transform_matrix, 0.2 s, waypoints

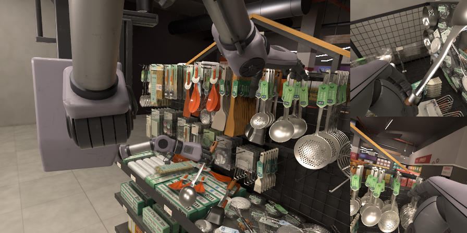R 466 -173 688, 48 41 -78, 87 -10 48, 96, tips 15 -12 123, 26 105 124, 5 106 125, -16 106 122, -40 102 103. L 513 229 303, 88 28 -38, -35 93 -12, 14, tips 16 -32 124, 22 -60 125, 5 -61 125, -12 -55 122, -30 -56 109. Base. Camera 36 -646 709, 33 92 -21, 95 -32 5
right matrix: -0.123 0.871 0.477 0.466 0.905 -0.098 0.413 -0.173 0.406 0.482 -0.776 0.688; gripper: 0.096; thumb: 0.015 -0.012 0.123; index: 0.026 0.105 0.124; middle: 0.005 0.106 0.125; ring: -0.016 0.106 0.122; little: -0.040 0.102 0.103
left matrix: -0.319 -0.345 0.883 0.513 -0.234 0.931 0.280 0.229 -0.919 -0.117 -0.378 0.303; gripper: 0.014; thumb: 0.016 -0.032 0.124; index: 0.022 -0.060 0.125; middle: 0.005 -0.061 0.125; ring: -0.012 -0.055 0.122; little: -0.030 -0.056 0.109
base: 0.000 0.000 0.000

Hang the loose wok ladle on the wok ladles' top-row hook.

right matrix: -0.123 0.870 0.477 0.467 0.906 -0.099 0.412 -0.173 0.406 0.483 -0.776 0.688
left matrix: -0.201 -0.282 0.938 0.517 -0.149 0.955 0.255 0.223 -0.968 -0.088 -0.233 0.348; gripper: 0.000; thumb: 0.019 -0.063 0.109; index: 0.020 -0.041 0.117; middle: 0.005 -0.051 0.121; ring: -0.012 -0.051 0.120
